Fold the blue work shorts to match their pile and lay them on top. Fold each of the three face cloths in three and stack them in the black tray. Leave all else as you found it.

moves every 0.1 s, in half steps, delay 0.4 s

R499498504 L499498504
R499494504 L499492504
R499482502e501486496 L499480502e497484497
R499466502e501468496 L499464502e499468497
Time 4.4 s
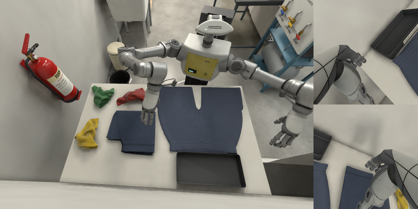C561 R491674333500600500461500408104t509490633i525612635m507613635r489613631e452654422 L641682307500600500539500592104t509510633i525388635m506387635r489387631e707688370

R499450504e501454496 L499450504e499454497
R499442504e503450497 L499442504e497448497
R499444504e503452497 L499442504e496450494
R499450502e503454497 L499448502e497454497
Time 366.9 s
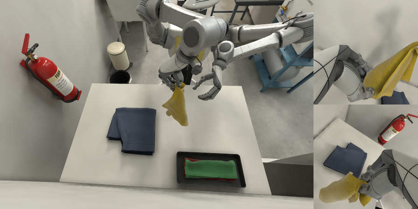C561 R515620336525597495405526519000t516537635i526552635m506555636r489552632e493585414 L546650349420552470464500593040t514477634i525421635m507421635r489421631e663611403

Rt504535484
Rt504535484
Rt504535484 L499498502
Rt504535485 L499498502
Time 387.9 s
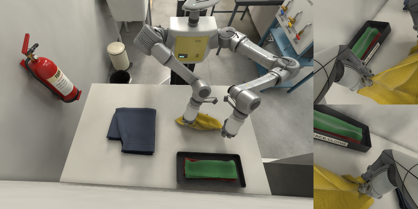C561 R544707332505599510448511415000t516538635i526553635m506554636r489552632e489611392 L586701314506599512545486588000t517457635i529449635m509447636r489448632e663657385

R498528468t504535484 L495546469503496497500t504467485
R496526473498500499500t504535485 L496544472503496497500t504467485
R495520477t504535485 L498536479503496497500t504467485
R495516484t504535484 L498526487503496499500t504467485
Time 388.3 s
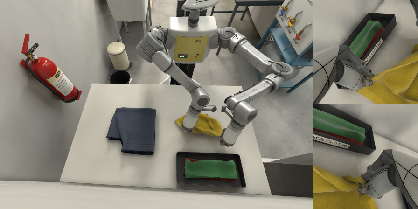C561 R543714323505599510448511415000t516538635i526553635m506554636r489552632e491617389 L585711306507599515543483589000t517457635i529449635m509447636r489448632e657662381

Rt504535484 L498512493t504467485
R498502499t504535484 Lt504467485
R499498502t504535485 Lt504467485
Rt504535485 Lt504467485
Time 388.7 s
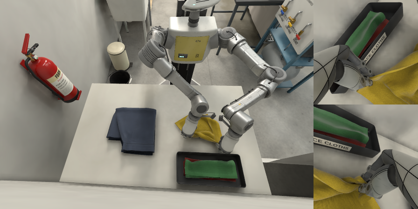C561 R542719318505599510448511415000t516538635i526553635m506554636r489552632e492621386 L585719301508598518540480589000t517457635i529449635m509447637r489448632e652665379

Rt504535484 Lt504467485
Rt504535484 Lt504467485
Rt504535484 Lt504467485
R499496504t504535485 L499494504t504467485
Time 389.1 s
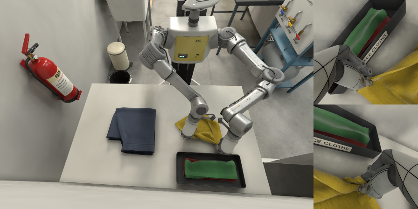C561 R542720317505599509448511415000t516538635i526553635m506554636r489552632e492623386 L585721300508598519539480590000t517457635i529449635m509447637r489449631e651666379

R498488506t504535485 L500484506t504467485
R499476510t504535484 L501472511497502501500t504469486i493512494m497510494
R500466515t504535484 L499460516495502503500t503477492i494508497m497508496
R498460518t504535484 L500452521495502503500t502483494i494505498m498506497
R500454521t504535485e495472515 L501446523495502503500t502483494
R499454523t504535485e497470516 L500444525495504503500t502482494i497508497
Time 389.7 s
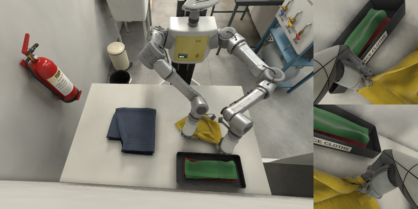C561 R542718318505599509448511415000t516538635i526553635m506554636r489552632e492621386 L585719300508598518540480590000t517457635i529449635m509447637r489449631e652665379

R501454523t504535484 L500442527493504502500t502482494
R498454525t504535484 L499444529495502503500t502482494e519472512
R498454527t504535484 L501448530495500503500t502482494
R500456527t504535485 L500450532495500503500t502482494
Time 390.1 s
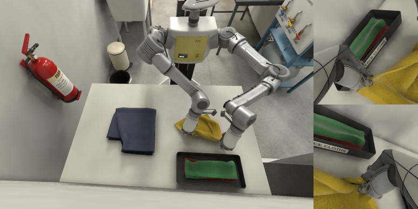C561 R542710321505599509448510415000t516538635i526553635m506554636r489552632e490615390 L585709304506599514542485590000t517457635i525446636m507446637r489449631e657661382

R499456529t504535485 L499450535495500503500t502482494
R498458531t504535484 L501450536495500503500t502482494
R498458533t504535484 L502452539t502482494
R500458534500502500500t504535484e498472520 L502452540496500501500t502482494
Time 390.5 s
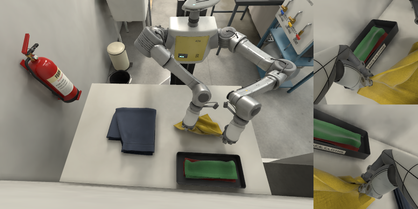C561 R542701326505599509448510415000t516538635i526553635m506554636r489552632e488608394 L585698310505599510543489590000t517457636i526446636m507446637r489449631e662655385

R499458535t504535485e499472523 L501452542495502503500t502482494
R499460535t504535485 L501454544495502503500t502482494
R499462535t504535484 L501456544497500503500t502482494
R500462534500502500500t504535484 L499456542497500501500t502482494
